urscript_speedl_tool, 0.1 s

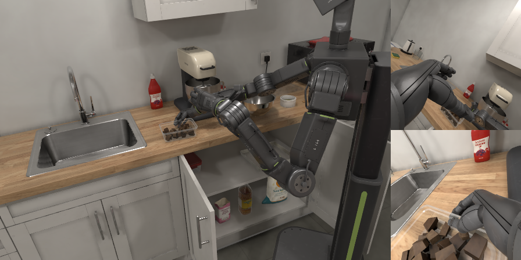R -150 645 1351, -67 56 -48, -48 17 86, 0, tips 13 32 104, 17 42 104, 7 43 105, -12 41 102, -24 41 92. L 20 351 966, 10 17 98, 95 26 -15, 81, tips 13 10 103, 18 -89 104, 3 -89 105, -11 -90 102, -24 -88 86. Camera 1595, -3 45 89, 100 7 0

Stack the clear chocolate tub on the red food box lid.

speedl(in_tool([0.044, -0.009, -0.032, 0.00, 0.00, 0.00]), a=5) # right
rq_move(255) # right
set_thumb([0.000, 0.000, 0.000]) # right
set_index([0.000, 0.000, 0.000]) # right
set_middle([0.000, 0.000, 0.000]) # right
set_ring([0.000, 0.000, 0.000]) # right
set_little([0.000, 0.000, 0.000]) # right
speedl(in_tool([0.000, 0.000, 0.000, 0.00, 0.00, 0.00]), a=5) # left
rq_move(0) # left
set_thumb([0.000, 0.000, 0.000]) # left
set_index([0.000, 0.000, 0.000]) # left
set_middle([0.000, 0.000, 0.000]) # left
set_ring([0.000, 0.000, 0.000]) # left
set_little([0.000, 0.000, 0.000]) # left
